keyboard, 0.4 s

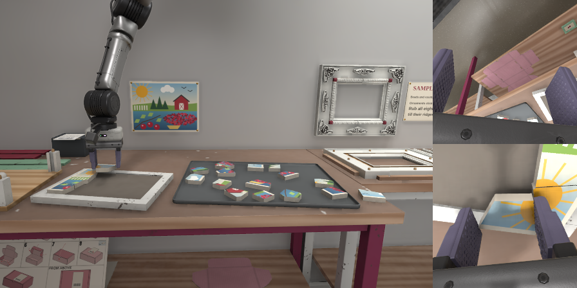R -317 240 816, 0 100 0, -97 0 -23, 55. L -257 16 270, 0 100 0, -70 0 71, 94. Base. Camera 292, 0 21 98, 100 -1 0

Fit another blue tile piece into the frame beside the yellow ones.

R> a1 f8 s1 x2
